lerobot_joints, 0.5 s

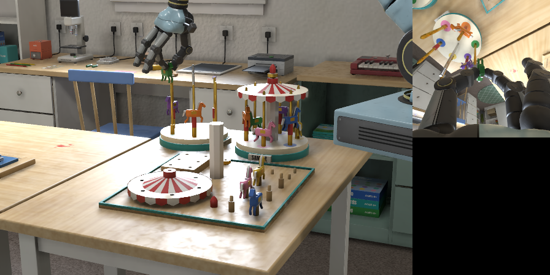R joints 10 40 26 81 -22 51 -57, 878 96 272, 21 3 -98, 20 98 7, 5, tips 0 -15 175, 30 95 176, 0 14 178, -30 95 176. Torso joints 481. Base. Camera -646 1410 575, 70 -67 -26, -70 -72 -1
{"j1.pos": 9.7, "j2.pos": 40.2, "j3.pos": 25.9, "j4.pos": 81.3, "j5.pos": -21.8, "j6.pos": 50.6, "j7.pos": -56.8, "grip.pos": 4, "thumb_x.pos": 0.0, "thumb_y.pos": -15.1, "thumb_z.pos": 175.4, "index_x.pos": 30.3, "index_y.pos": 94.8, "index_z.pos": 176.1, "middle_x.pos": 0.0, "middle_y.pos": 13.6, "middle_z.pos": 177.7, "ring_x.pos": -30.3, "ring_y.pos": 94.9, "ring_z.pos": 175.9, "t1.pos": 481.1, "forward.pos": 0.0, "left.pos": 0.0, "turn_left.pos": 0.0}

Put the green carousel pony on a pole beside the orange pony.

{"j1.pos": 12.0, "j2.pos": 40.6, "j3.pos": 26.7, "j4.pos": 83.8, "j5.pos": -21.5, "j6.pos": 47.2, "j7.pos": -59.5, "grip.pos": 0, "thumb_x.pos": 0.0, "thumb_y.pos": -4.7, "thumb_z.pos": 170.8, "index_x.pos": 30.3, "index_y.pos": 94.5, "index_z.pos": 176.2, "middle_x.pos": 0.0, "middle_y.pos": -3.0, "middle_z.pos": 170.6, "ring_x.pos": -30.3, "ring_y.pos": 95.8, "ring_z.pos": 175.9, "t1.pos": 481.1, "forward.pos": -0.2, "left.pos": 0.0, "turn_left.pos": 0.0}
